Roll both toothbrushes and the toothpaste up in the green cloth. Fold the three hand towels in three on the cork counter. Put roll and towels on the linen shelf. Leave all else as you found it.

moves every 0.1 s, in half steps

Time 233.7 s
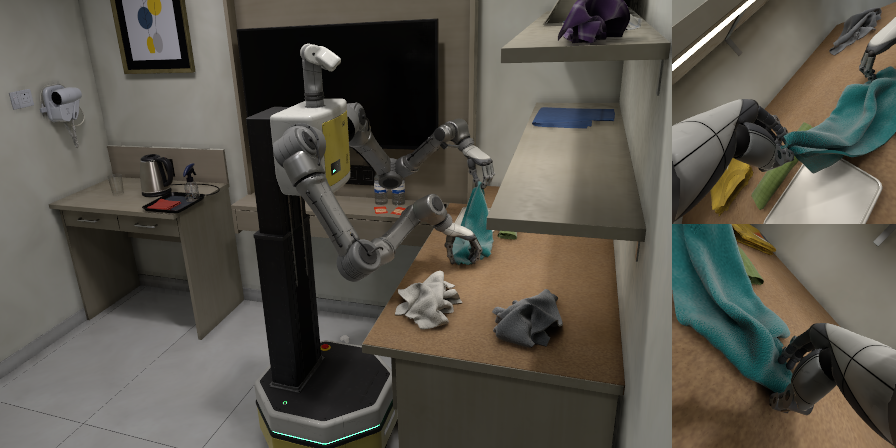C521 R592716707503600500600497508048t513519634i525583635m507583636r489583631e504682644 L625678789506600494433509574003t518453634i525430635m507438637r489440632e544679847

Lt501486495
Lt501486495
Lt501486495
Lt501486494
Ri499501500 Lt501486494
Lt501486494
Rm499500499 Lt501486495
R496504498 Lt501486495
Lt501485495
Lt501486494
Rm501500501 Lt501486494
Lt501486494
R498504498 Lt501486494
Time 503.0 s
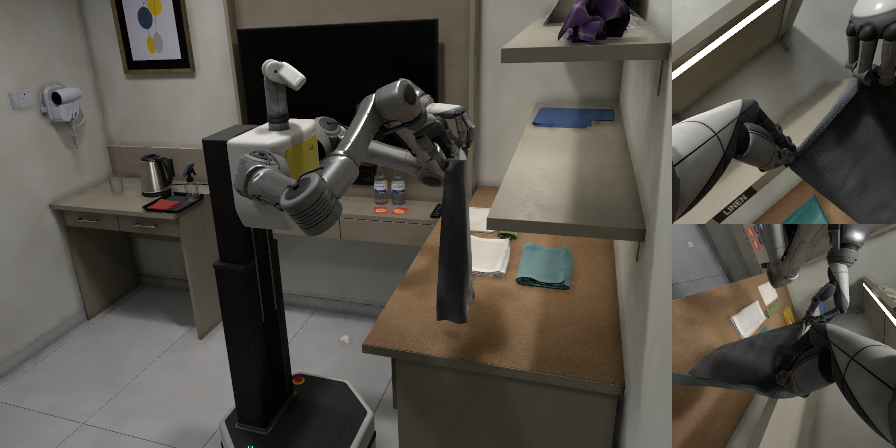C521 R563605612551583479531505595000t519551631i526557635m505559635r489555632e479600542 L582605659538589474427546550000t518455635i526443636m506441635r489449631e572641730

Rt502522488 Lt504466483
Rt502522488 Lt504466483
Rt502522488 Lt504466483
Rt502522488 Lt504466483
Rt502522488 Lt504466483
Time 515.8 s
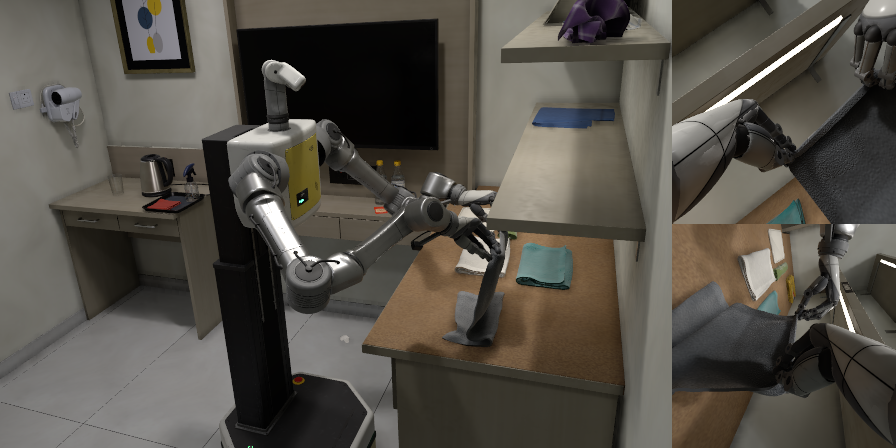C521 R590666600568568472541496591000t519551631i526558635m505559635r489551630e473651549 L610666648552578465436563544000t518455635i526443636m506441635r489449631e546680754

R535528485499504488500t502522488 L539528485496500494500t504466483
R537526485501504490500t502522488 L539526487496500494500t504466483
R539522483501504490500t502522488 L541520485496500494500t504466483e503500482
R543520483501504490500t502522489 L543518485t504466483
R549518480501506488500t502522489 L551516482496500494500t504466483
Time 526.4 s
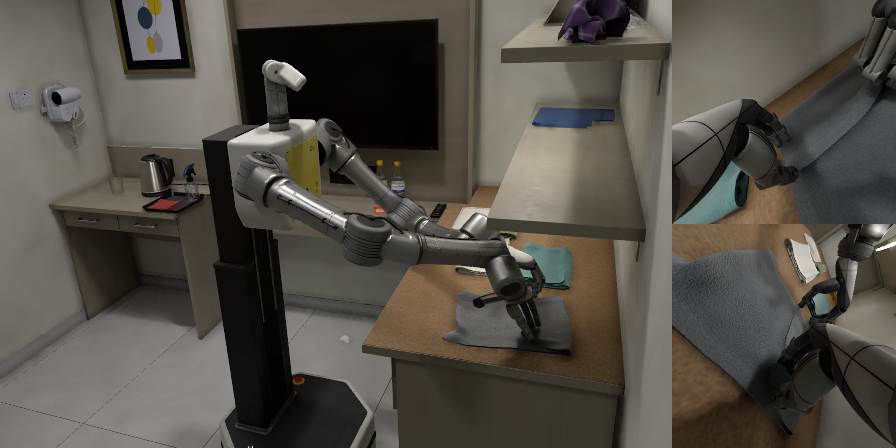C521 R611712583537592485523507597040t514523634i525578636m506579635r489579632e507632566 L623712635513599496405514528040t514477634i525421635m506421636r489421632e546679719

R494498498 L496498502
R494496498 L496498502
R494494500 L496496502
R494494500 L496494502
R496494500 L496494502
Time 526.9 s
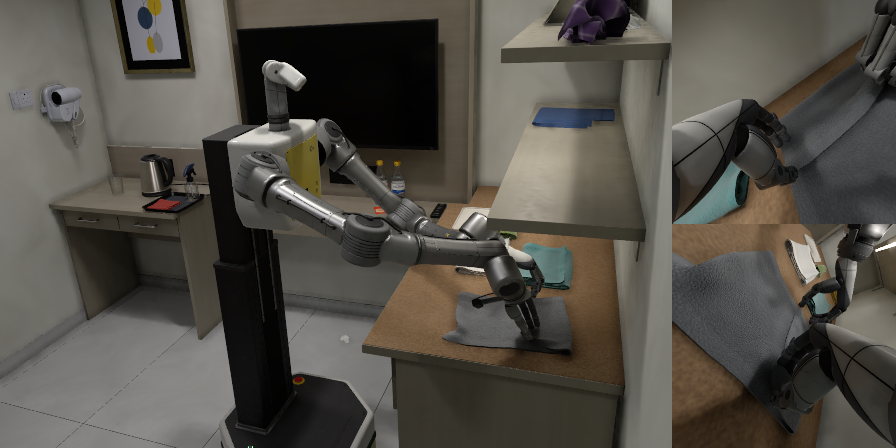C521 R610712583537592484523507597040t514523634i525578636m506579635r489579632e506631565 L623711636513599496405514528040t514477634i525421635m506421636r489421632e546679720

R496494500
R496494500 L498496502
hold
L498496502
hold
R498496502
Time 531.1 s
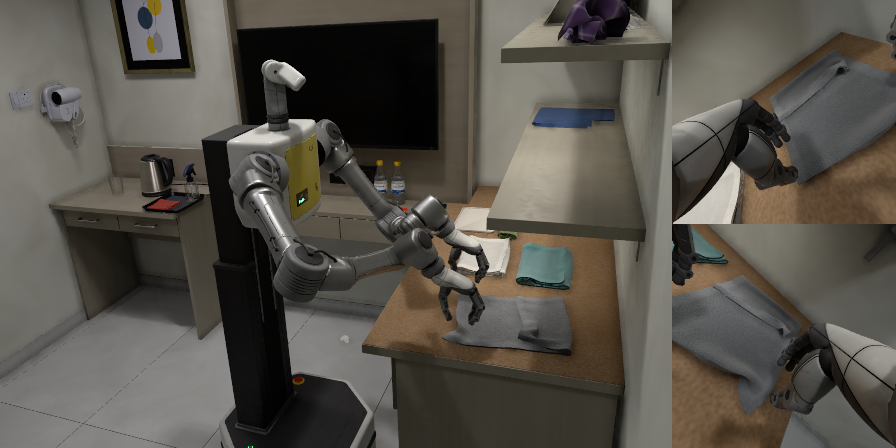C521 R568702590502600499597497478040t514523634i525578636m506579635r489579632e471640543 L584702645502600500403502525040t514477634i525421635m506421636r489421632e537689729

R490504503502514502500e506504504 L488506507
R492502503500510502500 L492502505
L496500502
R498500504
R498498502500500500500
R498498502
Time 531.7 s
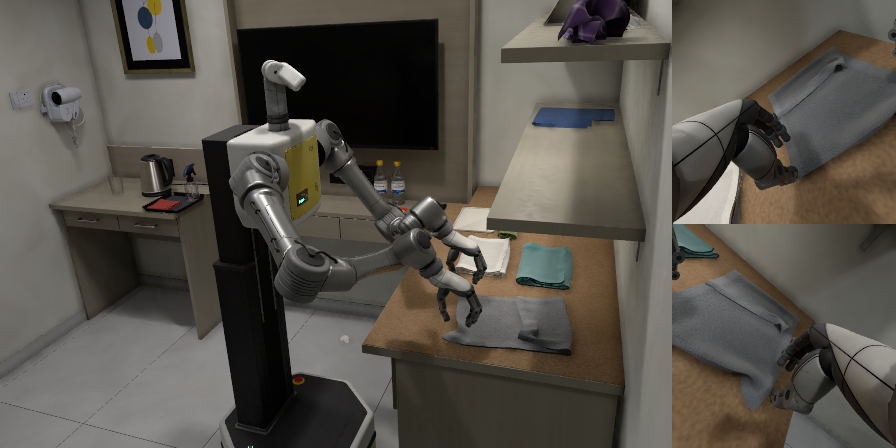C521 R566702590501600499596499471040t514523634i525578636m506579635r489579632e471641544 L583703646501600500403501525040t514477634i525421635m506421636r489421632e536690729

hold
R498504506500504500500 L498502504
R495510508500510500500 L498510504
R491520513500518500500 L498522506
R489528517500524500500 L499528508500502500500
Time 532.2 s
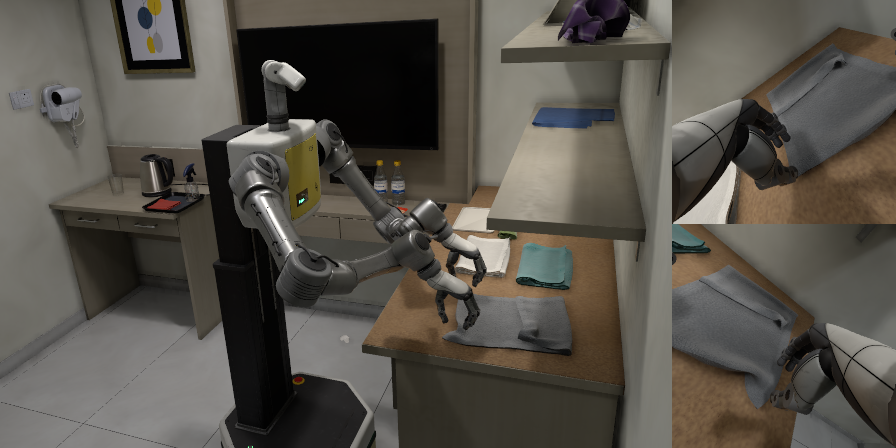C521 R566705592501600499594499465040t514523634i525578636m506579635r489579632e472644545 L582705646501600500403501525040t514477634i525421635m506421636r489421632e535690730

R487534519500530500500 L497534510
R487534519498530500500 L497534510500502500500
R489528517498524500500 L497528508
R493520513498518500500 L498520506
R494510506500510500500
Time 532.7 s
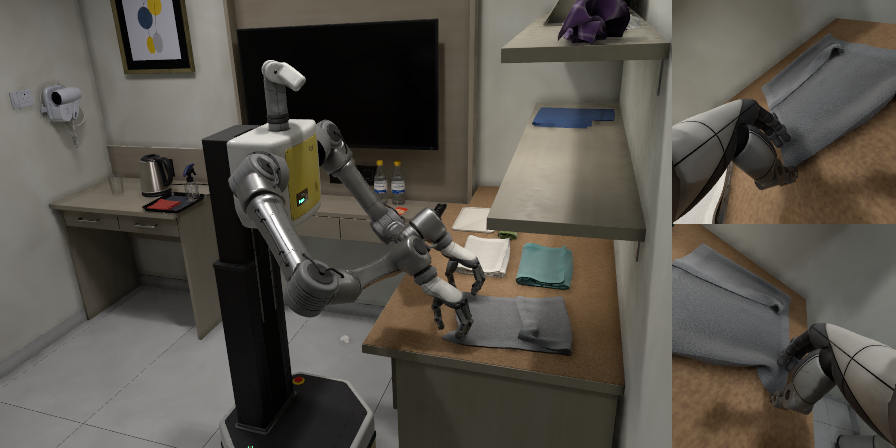C521 R563713595501600499583498444040t514523634i525578636m506579635r489579632e474654551 L582713648501600500404501526040t514477634i525421635m506421636r489421632e532693734

R496502504500504500500 L498502502
R498498500
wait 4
R500498502
hold
hold
R498502502 L500504502
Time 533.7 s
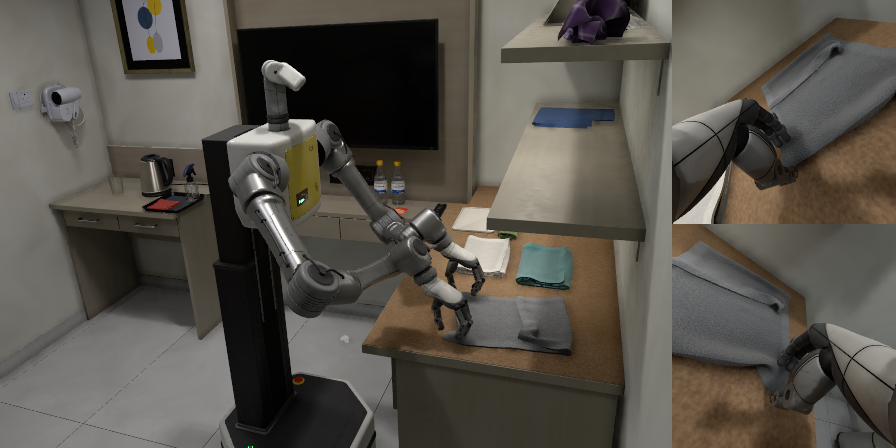C521 R563713595501600499582499443040t514523634i525578636m506579635r489579632e475654551 L582713648501600500404501526040t514477634i525421635m506421636r489421632e532693734

R498508502 L500508502
R498514502e504502504 L498512502
R500514502 L498514502
R500512502 L498514502
R498510502 L498510502
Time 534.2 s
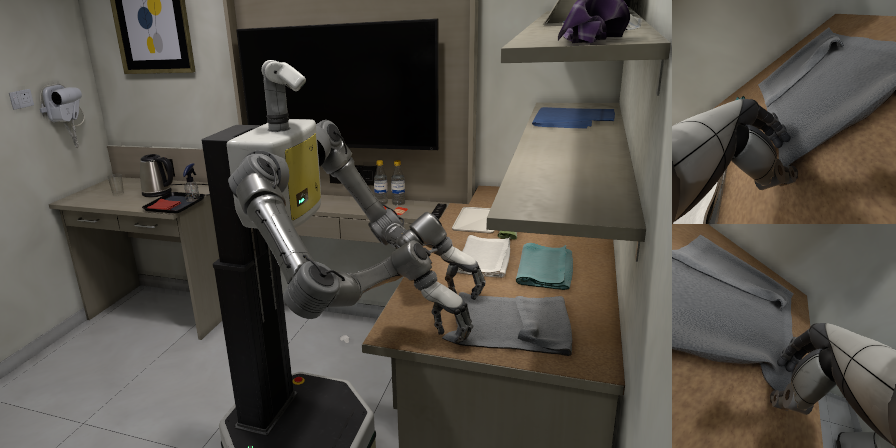C521 R563717595501600499582498443039t514523634i525578636m506578635r489579632e475655552 L582717648501600500404501526039t514477634i525421635m506422635r489421632e531693735

L498506502
R498504502
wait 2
Ri500501500m500501501 Lm500499500
R498504502
hold
R498506502
L498504502i500500501
hold
Ri500502500m500502501
R498504502 L500506502i501500500
hold
Lm500499501
Rm500502501
Li500499500
Ri501502501m500503501 Lm500498501
Rt500501500i500501501m500500501r500498500 Lt500498500i500502500m500501500r500502500
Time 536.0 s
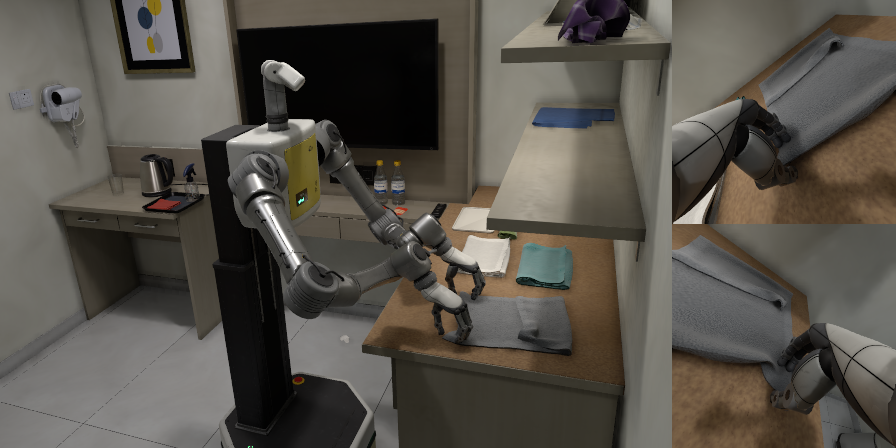C521 R563717595502600498582498443039t514522634i525578635m506578635r489579632e475656552 L582717648502600500404502526039t514477634i525422635m507422635r489421632e531693735

Rt501504500i500497500m500496500r500494500 Lt501495500i500505500m500505500r500506500
Ri500495500m500495500
Rt501504500i500495500m500495500r500494500 L496504502t501496500i500506500m500505500r500506500
Rt500503500i500495500m500495500r500494500 Lt501497500i500506500m500505500r500506500
Rt500503500i500494500m500495500r500494500 L494506502t501497501i500506500m500505500r500506500
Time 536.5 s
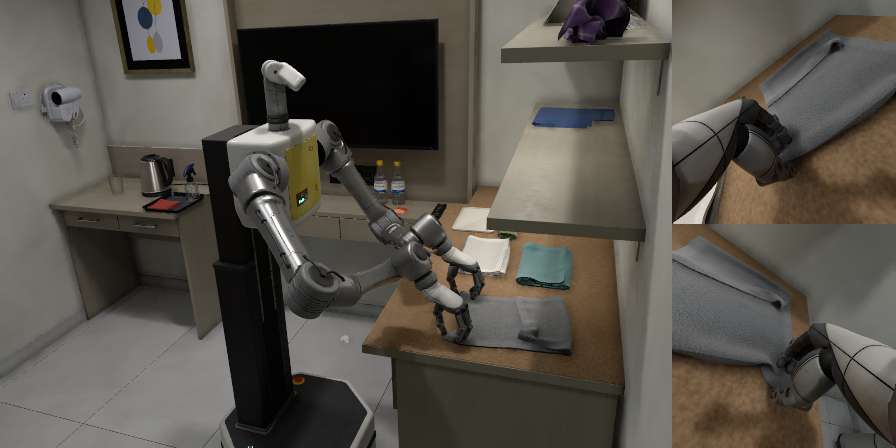C521 R564717595502600498582497443030t515528634i525574636m506574635r489570632e475656552 L583717648502600499404502526028t515471634i525426636m507427636r489431632e531693735

Rt500503501i500494500m500495500r500494500 Lt501497500i500507499m500506499r500506500
Rt501503501i500493500m500495500r500494500 Lt501496500i500503499m500506499r500506500
Rt501504500i500492499m500494500r500494500 Lt501495500m500506500r500506500
R494506504t501506500i500497499m500494500r500494500 Lm500505500r500506500
Rt501506500m500494500r500494500 Lt501496500i500501500m500506500r500506500
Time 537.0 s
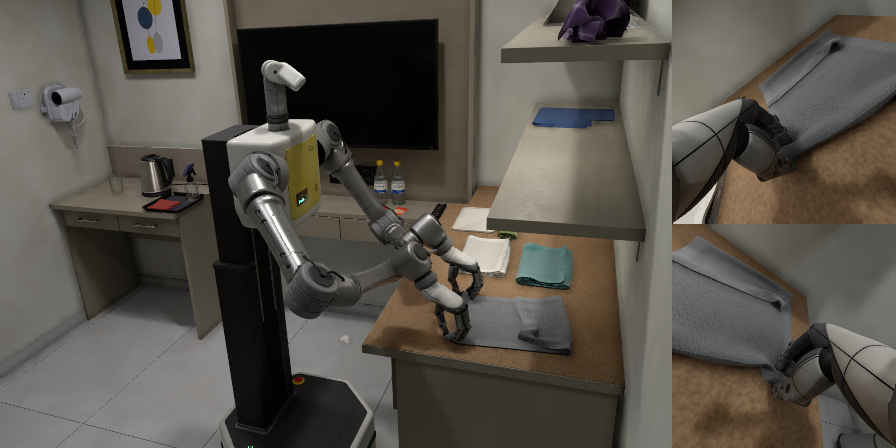C521 R564717595502600498582497443019t516534635i525569636m507569636r489560632e475656552 L583717648502600500404502526019t516465634i525428635m507431636r489440632e531693735

Rt501505500m500498499r500494500 Lt501495500m500501499r500506500
Rt501506500r500494499 Lt501495500r500506499
Rt501506500m500499499r500494499 Lt501495500r500505499
Rt501505500 Lt501494500
Rt501506500m500499500r500498500 Lt501494500m500501500
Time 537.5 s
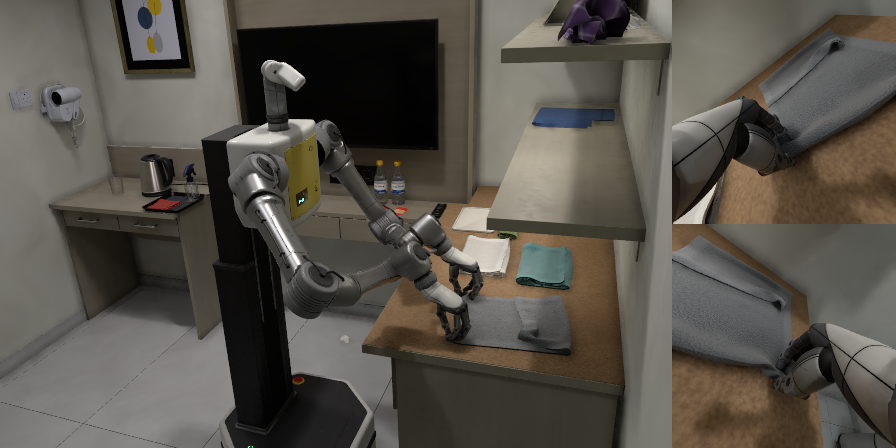C521 R564717595502600498582498443012t517541635i525570636m507569636r489552631e475656552 L582717648502600500404502526014t517459635i525427636m507431635r489448631e531694735

R496504502t501506500 Lt501494500
Rt501506500 Lt501492499
Rt501506500r500505500 L498508502r500496501
R496506502t501507497i499495499m500497499r500511500 Lt501491497i499505499m499503499r500488500
Rt501511495i499492498m500495498 L498506502t501488495i499508498m499505498r500489500
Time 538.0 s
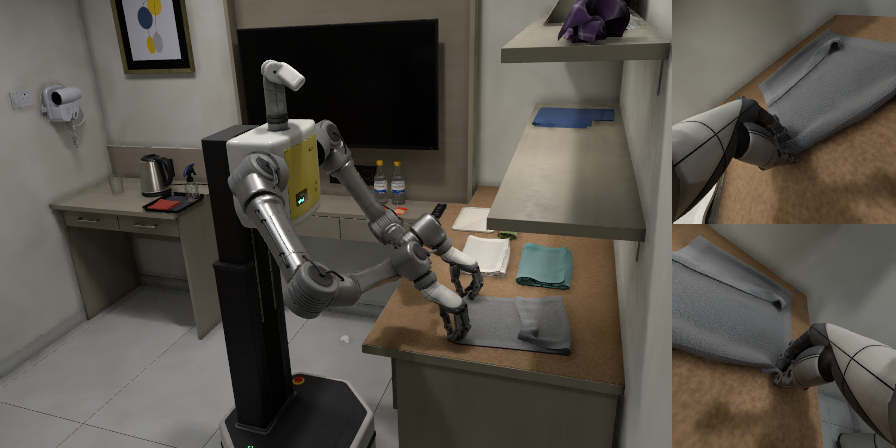C521 R563717595502600498582498444006t518547635i525570636m507570636r489559631e474656552 L582717648502600499404502526010t518455635i525427636m507430636r489440631e531693735

Rt501511495i499492498m500494498r500505500 Lt501487495
R496504504t501510496 Lt501489496
Rt501510496 Lt501491497m500504499
Rt501510497 Lt500493498
Rt501510497 Lt500493498
R496506502t501510497 Lt500493498
Rt501510496 Lt500494497
Rt501510496 L498506502t500494497
Rt501510497 Lt500494498
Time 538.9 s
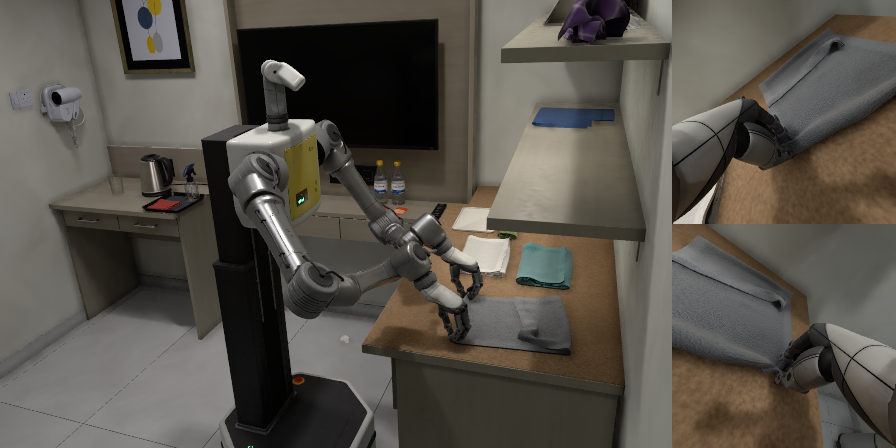C521 R563717595502600498582498444005t518548634i525569635m507569635r489562631e474656552 L582717648502600500404502526003t519450633i525429635m506432635r489436631e531693735

R496504504t501510497 Lt500494498
Rt501510496 Lt500493498
Rt501510496 L498504502t500494498
Rt501510496 Lt500494498
Rt501510497 L498506502t500494497
Rt501510497 Lt500494497
Rt501510497 Lt500494498
R498506502t501510496 Lt500493498
Rt501510496 Lt500493498
Rt501510496 Lt500494498
R496504504t501510496 Lt500494498
Rt501510496 Lt500494498
Rt501510497 Lt500494498
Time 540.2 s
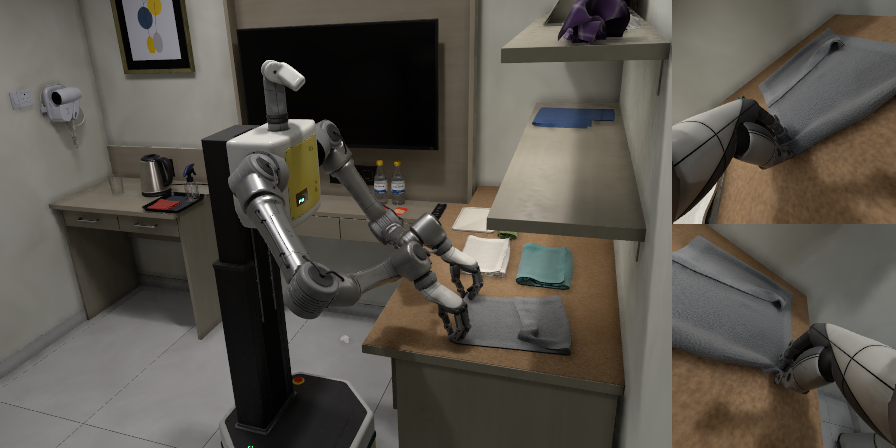C521 R563717595502600498582498443005t518548634i525569635m507569635r489562631e475656552 L582717648502600500404502526003t519450633i525430635m506432635r489436631e531693735

Rt501510497 Lt500494497
R496506502t501510497 Lt500494497
Rt501510496 Lt500494498
Rt501510496 Lt500493498
Rt501510496 Lt500493498
Rt501510497 Lt500494498
Rt501510497 Lt500494497
Rt501510496 Lt500494497
R498504502t501513495i499491498m499494499 L498504502t501491496i499507498m500504498
R498498502t502523490i498486496m499491498 L498498502t502481491i498513496m500507497
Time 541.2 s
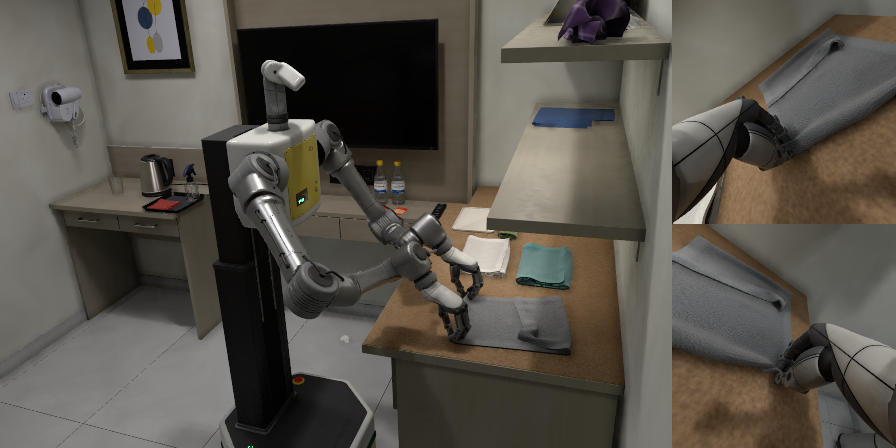C521 R563717595502600498582498444004t518548634i525569635m507569635r489562631e474656552 L582717648502600500404502526003t519450633i525430635m506432635r489436631e531693735

R498492502t504531484i498481493m499489496 L500490502t503473486i498517494m500510496
R500482500502500502500t504531484m499489496 L504480500t503473486i498517495
R504470500t504531484 L504470500t503473486
R508462497500498500500t504531484 L506464500500502500500t503473486
R510460495498496498500t504531484 L508460497500502498500t503473486
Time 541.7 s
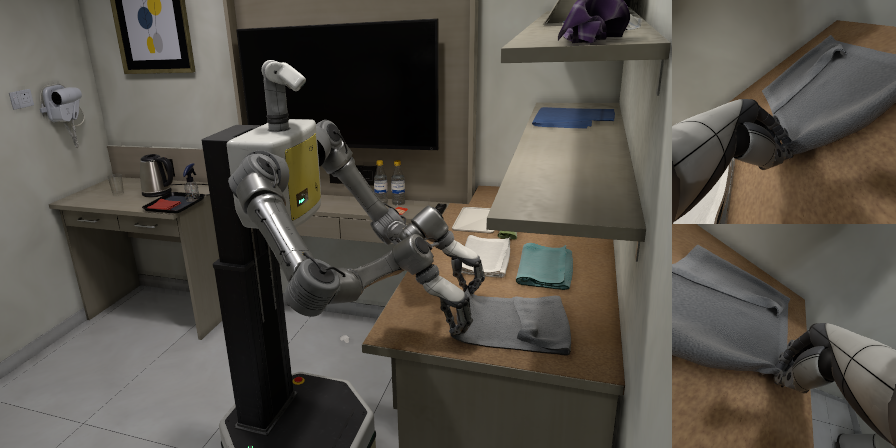C521 R564712595501600499583499444003t518549634i526567635m506569636r489562631e475653551 L584711647501600500404501527000t519449633i524431635m506433634r489436631e533692733

R514456493498494498500t504531484 L512458497500502496500t503473486
R518454493498492496500t504531484e509468489 L514454497498500494500t503474486
R519454493498492494500t504531484 L516454499498500494500t503474486
R519456491498492494500t504531484 L518456499498500494500t503474486
R523458492496492494500t504531484 L520460497500502494500t503474486
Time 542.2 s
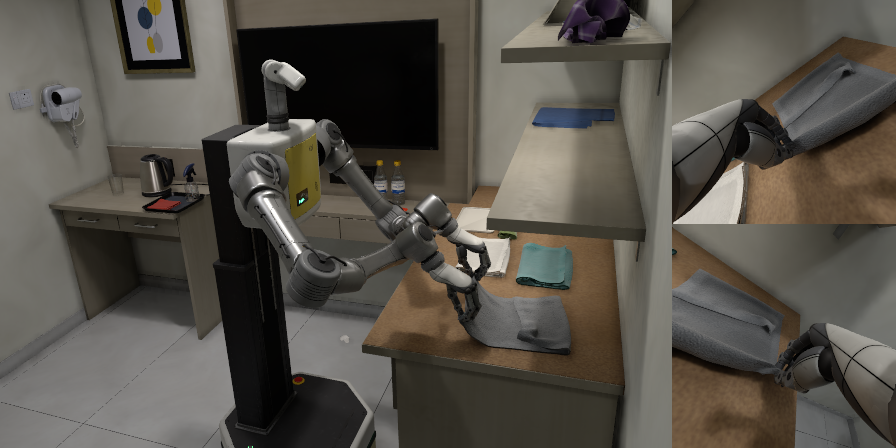C521 R570700592505600497586494450003t518549634i526567635m506569636r489562631e477646548 L588699646506600498404507527000t519448633i524431635m506433635r489436631e537689731

R527462492496492494500t504531484 L524462494499502492500t503474486e528478494
R531464492495492492500t504531484 L528466494497500492500t503474486
R533466491497494492500t504530484 L532466494495500492500t503474486
R535472489497494492500t504530484 L534472493497500492500t503474486
R537476491497494492500t504530484 L534476493497500490500t503474486
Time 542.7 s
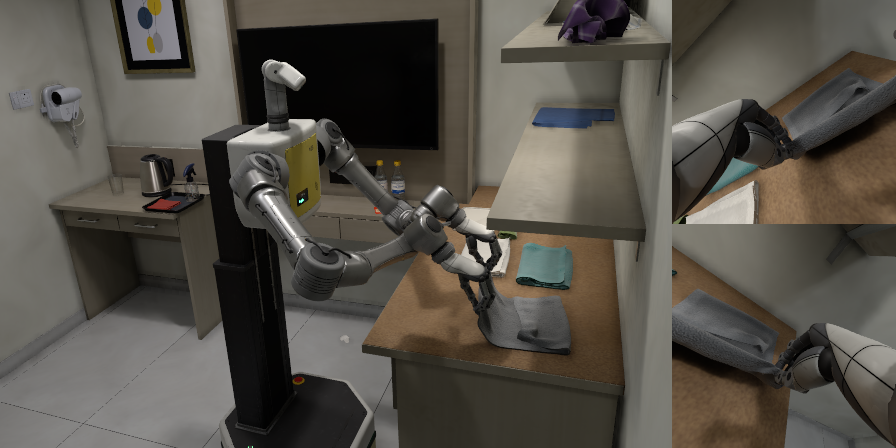C521 R579692589511599495589487456002t518549634i526567635m506569636r489562631e479642548 L597692644513599497405513528000t519448633i524431635m506433635r489436631e543684729

R537482489495494492500t504530484e516490505 L536482493497502492500t503474486
R537486491495494490500t504530484e517494507 L538486493497502492500t503474486
R541490491495492490500t504530484e517494507 L537488491497500492500t503474486
R543490489497492492500t504530484e517498509 L537492491497500490500t503474486
R543492489497494492500t504530484e517502511 L539492491497502490500t503474486
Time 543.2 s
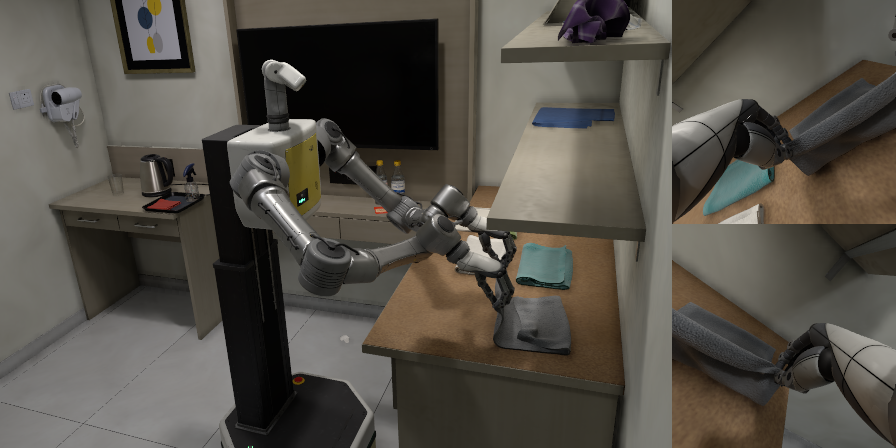C521 R590689586518598492590480462002t518550634i526568635m506569636r489562631e483640549 L607689641520598495406521529000t519448633i524431635m506433635r489436631e547680728

R541494489497494492500t504530484e517506513 L539494491497502492500t503474486
R541498489497494492500t504530484e519504513 L539498491496500494500t503474486
R541502489498494494500t504530484 L539502491496500494500t503474486
R541508491498492494500t504530484 L539508491498500494500t503474486
R539512491498492494500t504530484 L538512493498500494500t503474486i498517494
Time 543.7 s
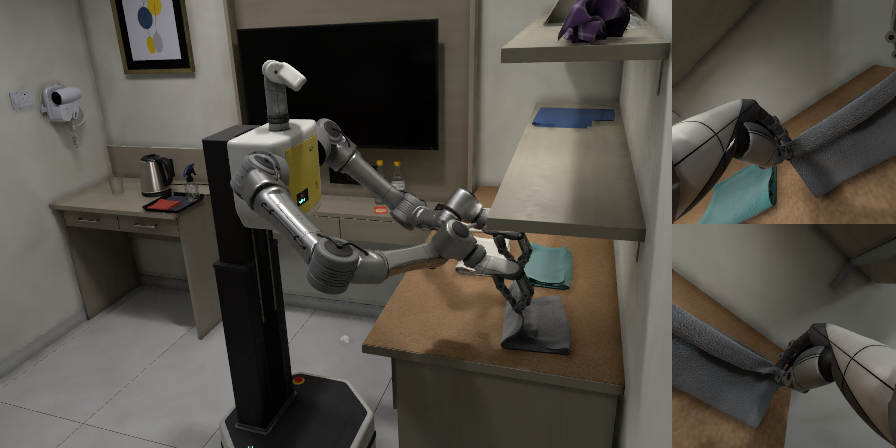C521 R602690582524597491591475468002t518550634i526568635m506569636r489562631e487641552 L618690638524597493408525529000t519448633i524431635m506433635r489436631e550677726

R539516489500492494500t504530484 L536518493498502494500t503474486
R537520489500494494500t503530484 L536520493498502494500t503474486
R537522489500494494500t503530484 L535520491t503474486
R535524491498494496500t503530484 L533522491498500496500t503474486
R535524491498494496500t503530484 L532526494t503474486e507490489
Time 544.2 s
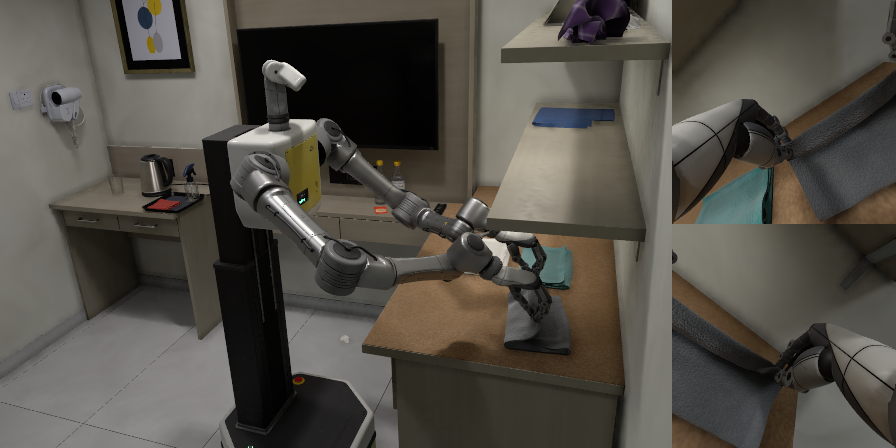C521 R612696579527596492592472473002t518550634i526568635m506569636r489562631e492644557 L627696635527596491409529529000t519448633i524431635m506433635r489436631e551676724

R534528493500494496500t503530484 L530528494500500496500t503474486
R532530494t503530484 L528528496500502496500t503474486
R527532492500496498500t503530484e524512528 L524530494t503474486
R524534494t503530484e522512528 L520534497t503474486
R522536494t503530484 L516536497t503474486
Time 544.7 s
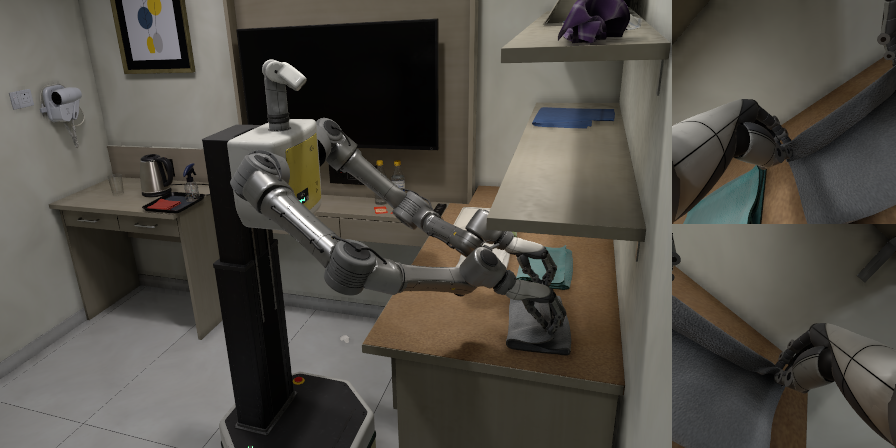C521 R620705577529595493593470476002t518550634i526568635m506569636r489562631e497647563 L634704633529595491409530530000t519448633i524431635m506433635r489436631e551674722

R518532499t503530484 L512534499t503474486
R512524497t503530484 L508526499498502500500t503474486
R504512500t503530484 L504512500t503474486
Rt503530484 Lt503474486
R498496502t503530484 Lt503474486
Rt503530484 Lt503474486
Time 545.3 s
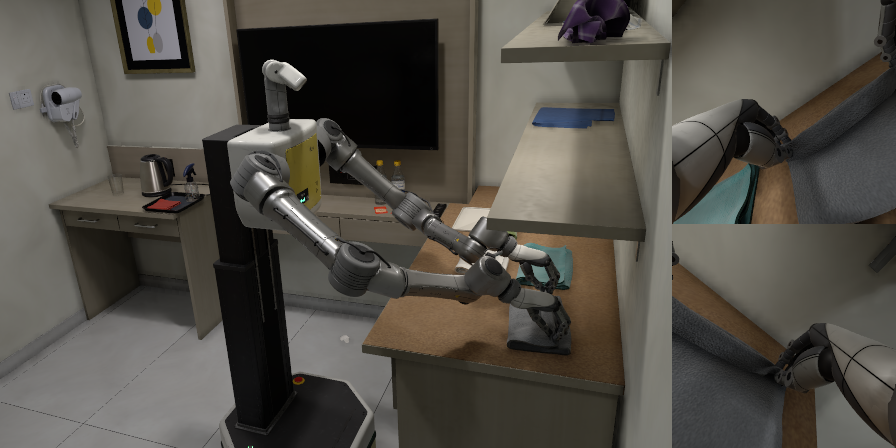C521 R623709577529595493592470476002t518550634i526568635m506569636r489562631e499651567 L636709633529595490410530531000t519448633i524431635m506433635r489436631e551675720

Rt503529485 Lt503475486
R500498502t501517491i498488496m500493497r500504501 Lt501486492i499512496m500504498r500497500
Rt498494499i499499499m501501499r500510501 L500498502t498509500i500502499m500497500r500492500
Rt497480500i499507500m501506499r500509500 Lt496523501i501494500m500492500r500490500
Rt496477500i500509500m500508500r500509499 Lt496526502i501492501m500491501r500491500
Rt497481500r500506500 Lt497520501
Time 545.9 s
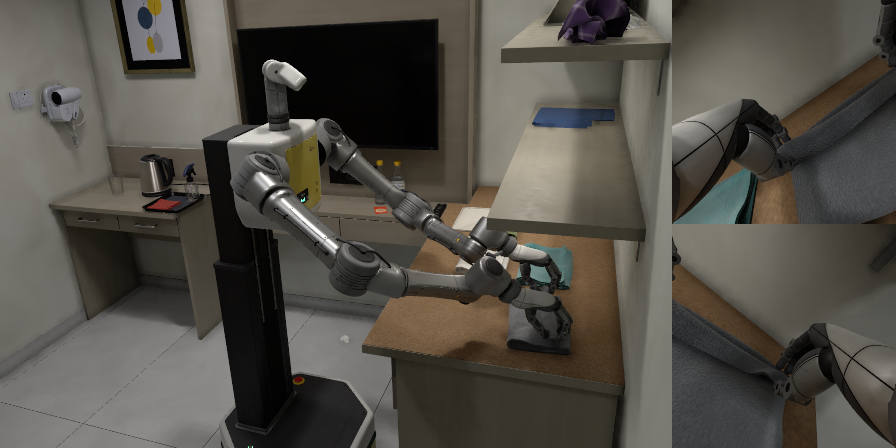C521 R623709577529595493592470476025t516533634i525574635m507574635r489572631e499651567 L637709633529595490410530530026t516468634i525426635m507426635r489426631e551674720

Rt499492500i500502500m500502500r500504500 Lt499507500i500498500
Rt500499500
Rt500501501 Lt500499500
R500498500r500499500 L500498502
R504498500t500505500i500498500m500499500r500496500 L502498500
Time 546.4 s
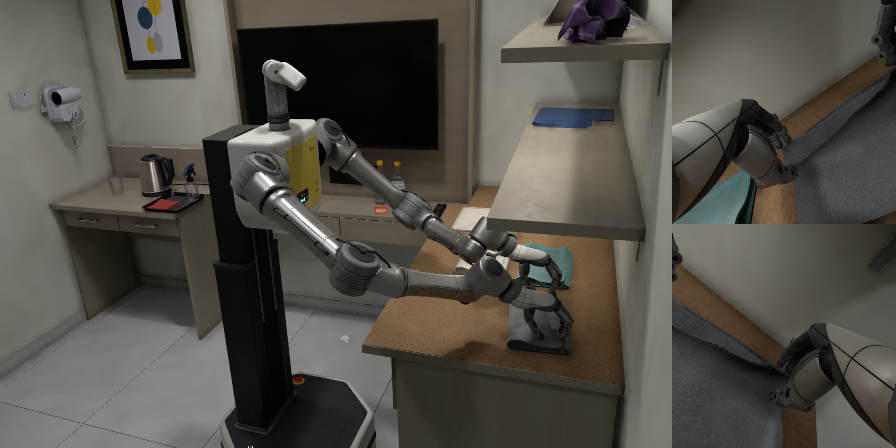C521 R623709577529595493592470476034t514525634i525576635m507576635r489576631e499651567 L637709633529595490410530530034t514475634i525424635m506424635r489424631e551674720

Rt501508499i500496500m500498500r500495500 L504498500
R504496500t500505499i500497500r500495500 L504498500
R504496500m500498500r500496500 L504496500
R506496500t499494500i500503500m500501500r500505500 L504496500
R504498500t499494501 L506496500500500498500
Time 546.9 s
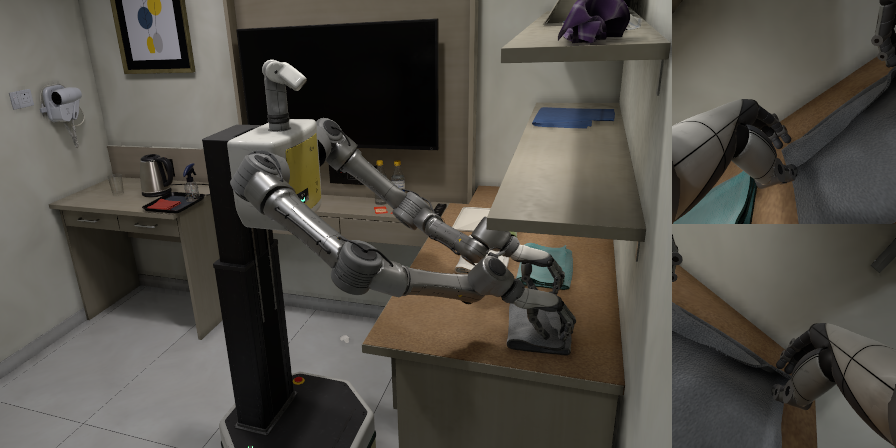C521 R625709576529595493592470476027t515530633i525573635m507574635r489571631e501650569 L638709632529595490410530530034t514475634i525424635m506424635r489424631e551674719

R506498500 L506498500
R506496502500500498500 L506496500
R506496502 L508496499500500498500
R506496500498500498500 L508496499
R506496498498500498500 L506496500500500498500
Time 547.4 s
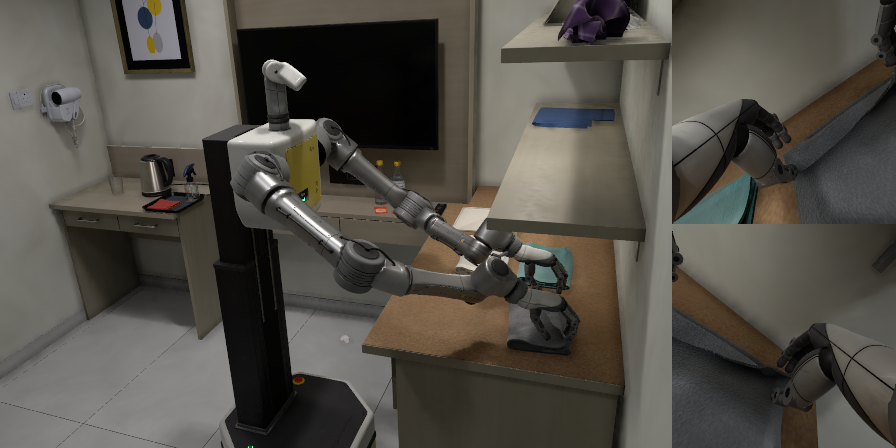C521 R627709576530595493592469476033t514526634i525575635m507575635r489576631e502651570 L640709632530595490410531531034t514475634i525424635m506424635r489424631e552672717

R506494500 L506494500498500498500
R506492500500500496500 L506494500498500496500
R508490499 L506492500
R506490500500500496500 L506490500500500496500
R506488500498500496500 L506488500
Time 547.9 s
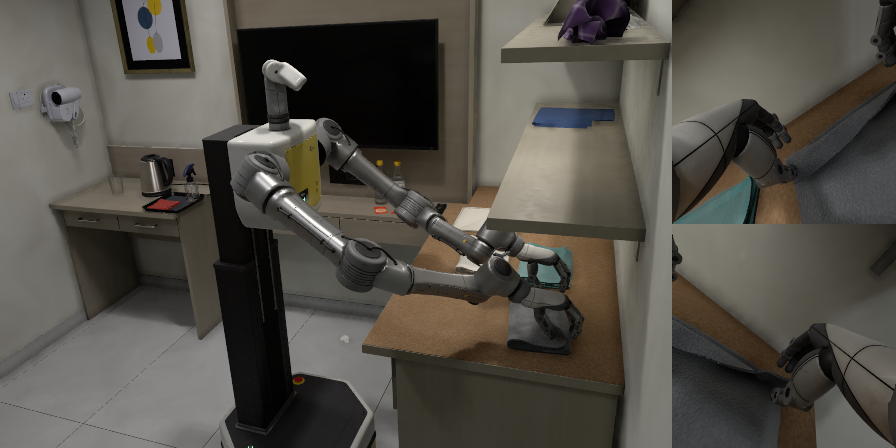C521 R629708575532594492591467477033t514526634i525575635m507575635r489576631e503651572 L643707631532594490411534530034t514475634i525424635m506424635r489424631e552672717

R502488500498500496500 L504486502498500496500
R500480500500500496500 L500480504
R496474500 L498474506
R496466498500500498500 L498468506500500498500
R496464496 L500464506
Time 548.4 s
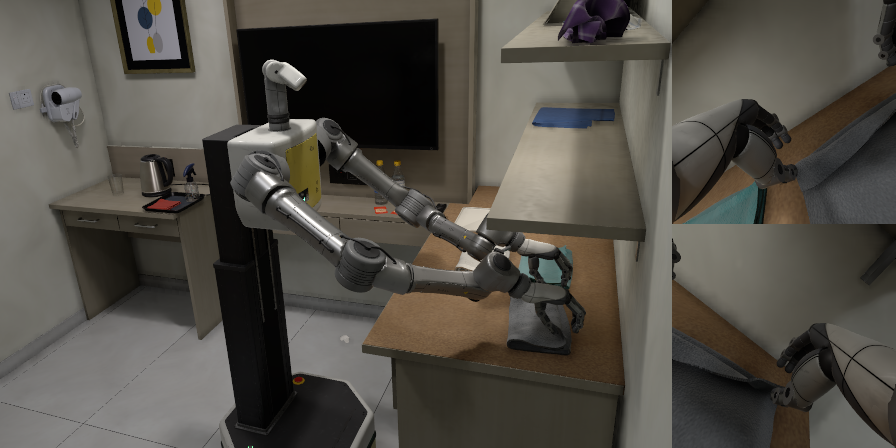C521 R630703574535593492591464477033t514526634i525575635m507575635r489576631e503650570 L643702632534593489412536530034t514475634i525424635m506424635r489424631e553671718

R498468496500500498500 L500468506500500498500
R498478498 L498476504e510488501
L498488502
R496494500
L498498502
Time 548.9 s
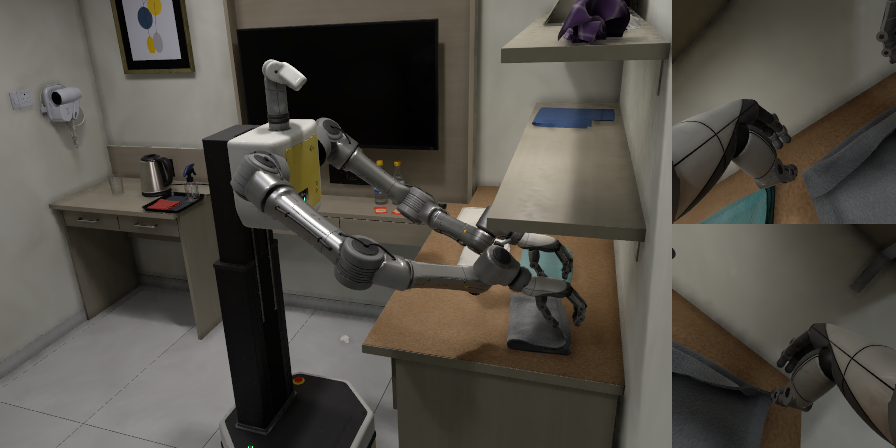C521 R630698574535593492590464477033t514526634i525575635m507575635r489576631e502647568 L644698632535593489412537530034t514475634i525424635m506424635r489424631e555669719

hold
hold
hold
R496498506498502498500t500497500i500503500m500503500r500503500 L498498504t500502500i500497500m500497500r500497500
R497500512498502496500t499494500i500507500m500507500r500507500e503504508 L499496508500502500500
R494504521498502494500t499491499i500509500m500509500r500509500e501514510 L499496512500506500500
